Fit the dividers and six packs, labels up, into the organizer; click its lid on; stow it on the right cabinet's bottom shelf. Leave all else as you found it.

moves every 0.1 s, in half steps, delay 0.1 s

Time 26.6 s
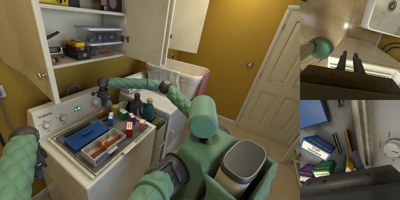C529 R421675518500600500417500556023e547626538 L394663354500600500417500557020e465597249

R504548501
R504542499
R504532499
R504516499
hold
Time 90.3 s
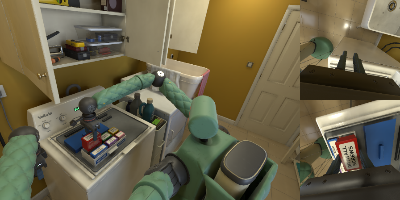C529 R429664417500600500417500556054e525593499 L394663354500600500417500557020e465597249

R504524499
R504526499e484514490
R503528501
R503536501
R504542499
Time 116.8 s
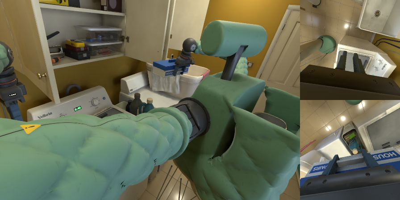C529 R559587512487598516422500437070e682552548 L394588354500600500417500556020e465522249

B497483509
B495475513
B493467518
B492460522
B491455524
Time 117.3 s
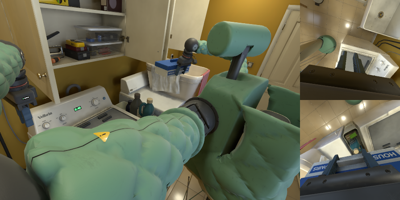C529 R565587518486598515426500433070e687553560 L409588351500600500414500552020e486521250

B490448527
B490443531
B490441532
B489438533
B488438534
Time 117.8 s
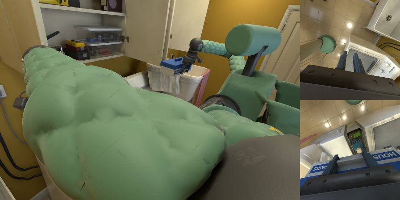C529 R575587530485598514434500425070e691552586 L439588347500600500409500542020e526522255

R503490499 B488436535
B488437534
B489440532
B489442531
B490446529
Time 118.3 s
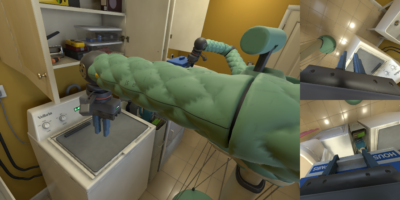C529 R586587544483598511444500417070e693552614 L474588345500600500405500530020e571522265

B491451526
B492456524
B493463521
B494470516
B495478512
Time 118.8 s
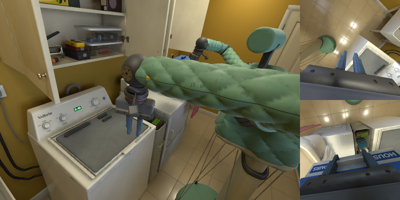C529 R591587555482598510451500413070e692552633 L496588348500600499403500522020e599522275

B497485508
hold
hold
hold
hold
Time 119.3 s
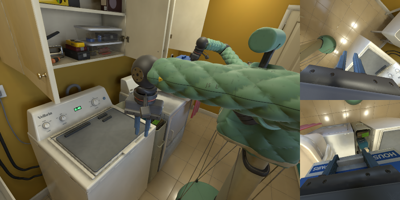C529 R591587556482598510452500412070e692552636 L499588348500600500402500521020e604522277

hold
hold
hold
hold
hold
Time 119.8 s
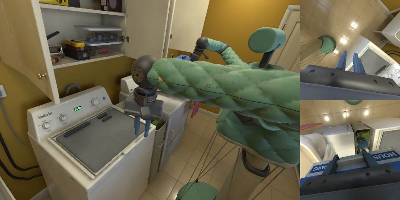C529 R592587557482598510452500412070e693552636 L500588348500600500402500521020e605522277

hold
hold
R504492498
hold
hold
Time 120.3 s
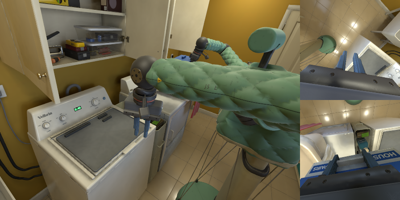C529 R592587556482598510452500412070e692552636 L499588347500600500402500521020e605522277

hold
hold
E495500
E474500
E445500
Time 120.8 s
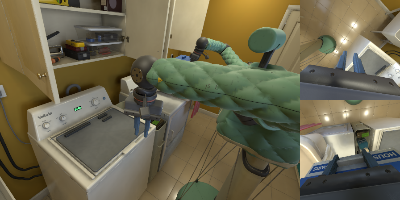C529 R592587556482598510452500412070e692552636 L499588348500600500402500521020e604522277

E422500
E417500
E436500
hold
hold
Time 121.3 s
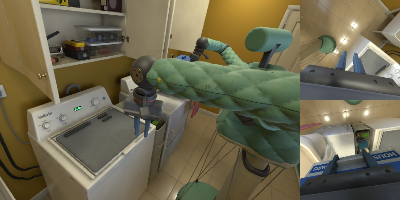C529 R592587556482598510452500412070e692552636 L499588348500600500402500521020e604522277

hold
hold
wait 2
R505490504
R512490516503502505500
R521488533503504505500
